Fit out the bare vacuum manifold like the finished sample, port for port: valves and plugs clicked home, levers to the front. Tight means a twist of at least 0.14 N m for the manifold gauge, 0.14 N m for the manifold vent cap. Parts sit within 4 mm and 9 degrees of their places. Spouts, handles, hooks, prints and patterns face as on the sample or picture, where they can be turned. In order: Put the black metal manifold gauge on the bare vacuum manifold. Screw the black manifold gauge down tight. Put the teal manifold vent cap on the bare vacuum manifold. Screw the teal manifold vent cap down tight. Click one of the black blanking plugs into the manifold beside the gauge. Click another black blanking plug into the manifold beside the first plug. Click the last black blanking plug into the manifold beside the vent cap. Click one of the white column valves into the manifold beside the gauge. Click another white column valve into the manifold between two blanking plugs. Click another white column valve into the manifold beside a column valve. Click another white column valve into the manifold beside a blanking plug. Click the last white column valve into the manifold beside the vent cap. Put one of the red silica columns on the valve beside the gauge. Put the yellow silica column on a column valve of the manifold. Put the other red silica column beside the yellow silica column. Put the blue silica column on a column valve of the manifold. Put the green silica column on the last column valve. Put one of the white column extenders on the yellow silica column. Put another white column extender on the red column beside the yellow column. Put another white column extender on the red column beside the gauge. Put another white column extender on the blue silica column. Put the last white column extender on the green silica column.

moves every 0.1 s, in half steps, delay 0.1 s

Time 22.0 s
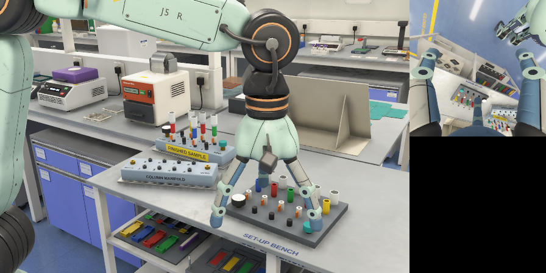C521 R521582382500600500420500559142t500418647i571541647m429541647e436502386

hold
B504499500
B514495500
B528490500
B542486500
B551483501
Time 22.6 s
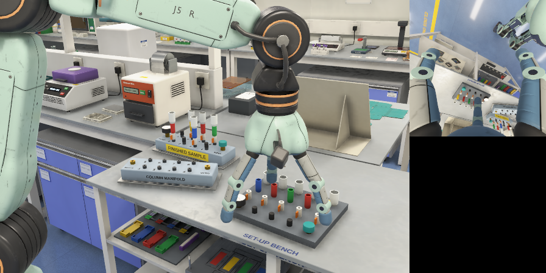C521 R530582389500600500420500559142t500418647i571541647m429541647e446502392

B555481501
B556481500
B552482500
B545485500
B534489500
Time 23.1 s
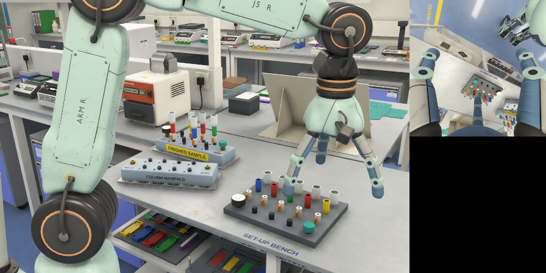C521 R556583407499600499419500559142t500418647i571541647m429541647e470502410

B521493500
hold
hold
hold
hold
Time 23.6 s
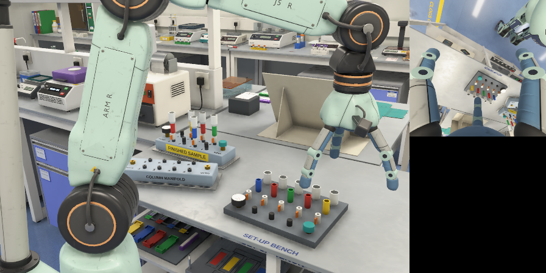C521 R559582409500600500419500559142t500418647i571541647m429541647e475503413

hold
hold
hold
hold
hold
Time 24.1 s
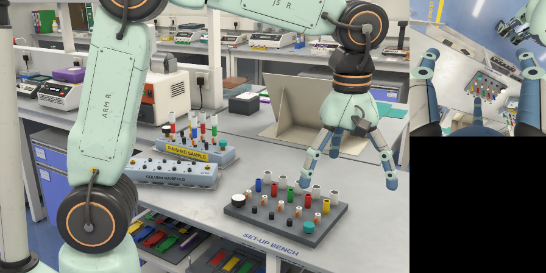C521 R559582410500600500419500559142t500418647i571541647m429541647e475502413

hold
hold
hold
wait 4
R495506510t500502500i498499500m502499500
R491512524t500512500i490494500m510494500
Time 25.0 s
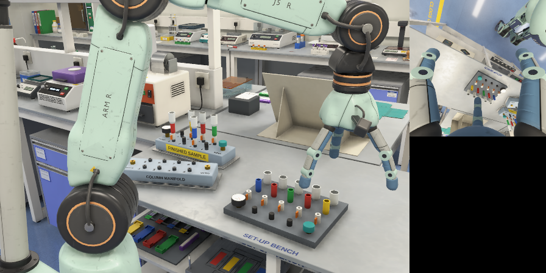C521 R559583411500600500419500559142t500419647i570540647m430540647e474502413

R485520543500498500500i490494500m510494500
R475530559500496500500t500510499i491495499m509495499
R468538576500494500500t500507499i491495499m509495499
R465542584500494500500t500506500i490495500m510495500
R463544588503494500500t500505500i489494500m511494500
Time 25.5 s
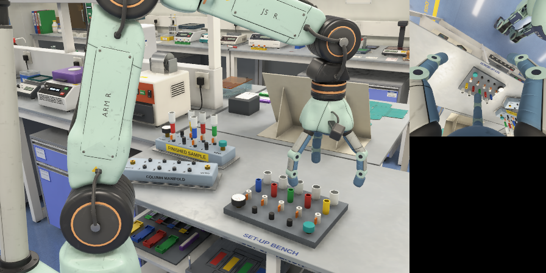C521 R553592428500600499417501556111t500435646i554531646m446531646e471502415

R465544590503494500500t500506500i489494500m511494500
R463546591501494501500t500507500i490494500m510494500
R463546591501494501500t500508500i490494500m510494500
R463546588503494500500t500509500i490494500m510494500
R465544587501494499500t500509500i490494500m510494500
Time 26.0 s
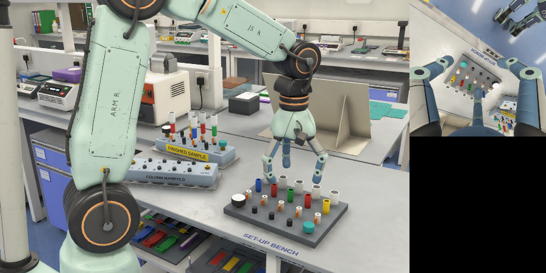C521 R543604452500600499414500551080t500446646i539523647m461523647e472503419

R465544587500494500500t500509500i490494500m510494500
R465544590503494500500t500512500i496497500m504497500
R463546591503494500500t500512500i496498500m504498500
R463546588501494501500t500512500i498499500m502499500
R465546590501494501500t500510498i483491495m517491495
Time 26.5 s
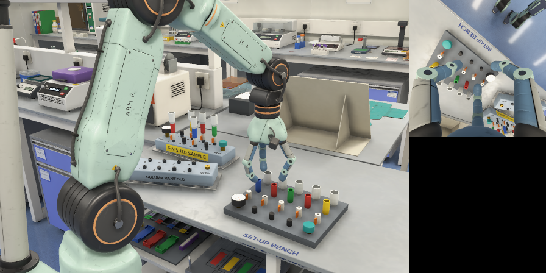C521 R533616477500600499411501546055t500463647i530517647m470517647e478507429

R466546589503494500500t500504500i499499500m501499500
R466548586503494500500
R468550582503494500500i507504502m493504502
R471550573
R478544557503496500500
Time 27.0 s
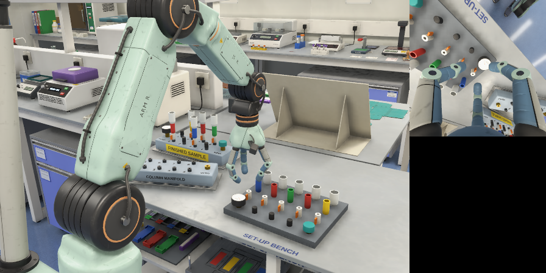C521 R524630500500600500409500542049t500467646i528516646m472516646e483515444

R485534535
R493524517500500500500
R498514507
hold
hold
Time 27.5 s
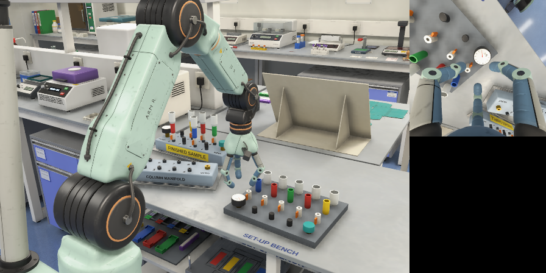C521 R522636505500600500409500541050t500467646i529517647m471517647e484518449

R500500497
hold
hold
hold
R498502494
R495504486
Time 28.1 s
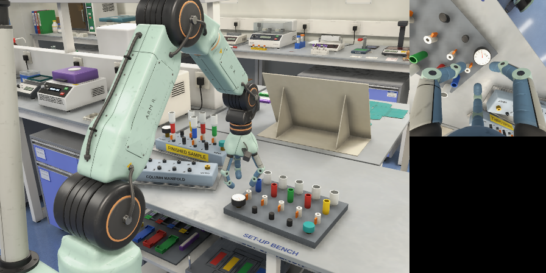C521 R522636504500600500409500541050t500467646i529517647m471517647e484518449

R490510477
R489516475
R491516481500502500500
R498514491
R500510497
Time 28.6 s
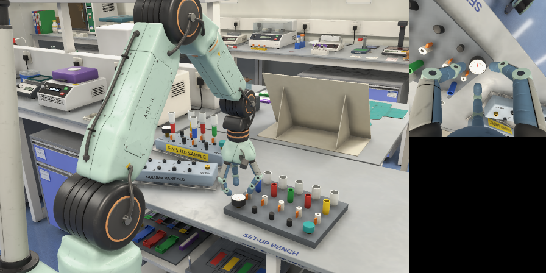C521 R520639499500600500409500541050t500467646i529517647m471517647e484517447

hold
R500502500
hold
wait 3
R500512503
R500524503
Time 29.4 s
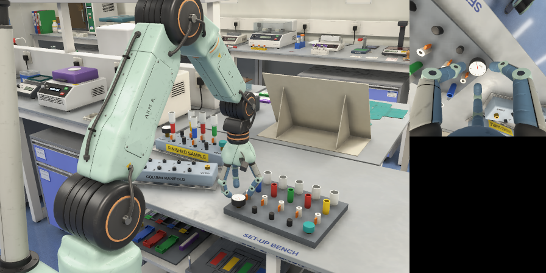C521 R520640499500600500409500541050t500467646i529517647m471517647e484518448

R500530503
R501528501
R500524500
R500518500
hold
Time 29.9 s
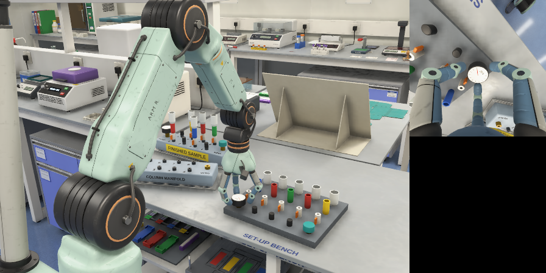C521 R520648500500600500409500541050t500467646i529517647m471517647e486521452

hold
R499500499
hold
hold
hold
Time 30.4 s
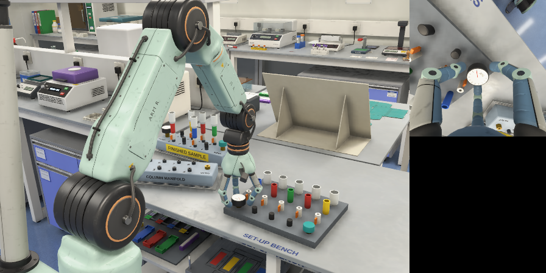C521 R520648500500600500409500541050t500467646i529517647m471517647e486521452

Rt500505500i496498500m504498500
hold
Rt500505500i496497500m504497500
Rt500505500i496497500m504497500
Rt500505500i496497500m504497500
Rt500499500i496498500m501500500
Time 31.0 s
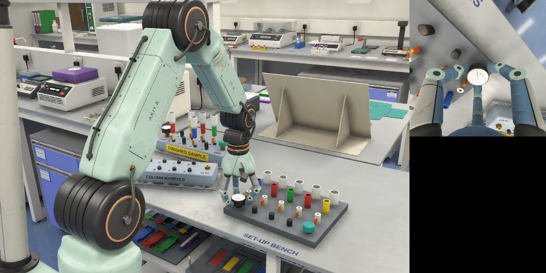C521 R520648500500600500409500541038t500473647i524514647m476514647e486521452

Rt500507497i490495496m510494496
Rt500516493i481489490m520489490
Rt500520491i478487487m524487487
Rt500518492i479488488
R500494500t500518492i478488488
R500482500m523486487
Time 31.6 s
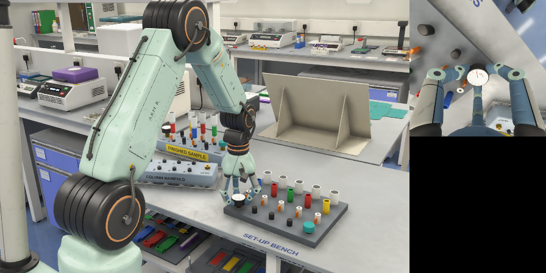C521 R520648500500600500409500541035t500475646i522512646m477513646e486521452

R494470505500498500500t500519492i477487488m524486487
R481458514
R460456527500496500500t500520491i476486486m526485485
R436458546500490500500
R422468556500488500500
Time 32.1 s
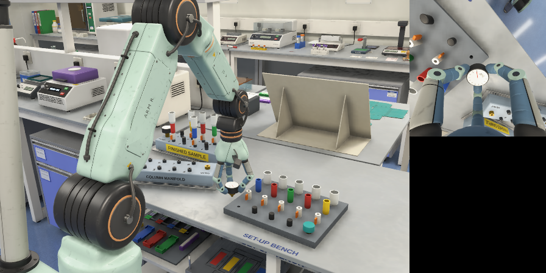C521 R512638506500600500407500537035t500475646i522512646m477513646e480517449

R416476559500488500500
R413482561501486501500
R410486564500486503500
R411488563500488503500
R413490561501488501500
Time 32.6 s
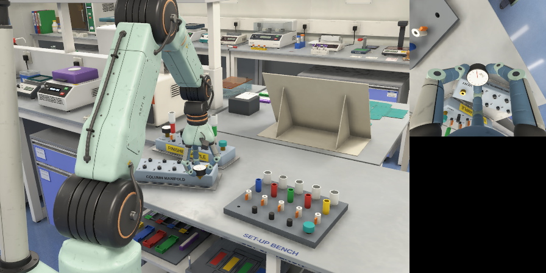C521 R488633523500600500403500526035t500475646i522512646m477513646e471518455

R411490563501486501500
R410488564500486500500
R413490561500486500500
R413490561501486501500
R413490561501488501500
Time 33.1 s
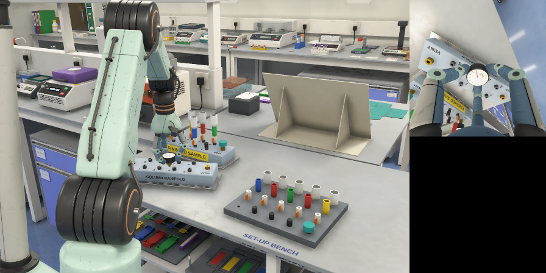C521 R464630540501600500401501513035t500475646i522512646m477513646e461523465

R411490563501488501500
R413492561501486501500
R413494561501486501500
R419500556501488501500
R430506548500490500500
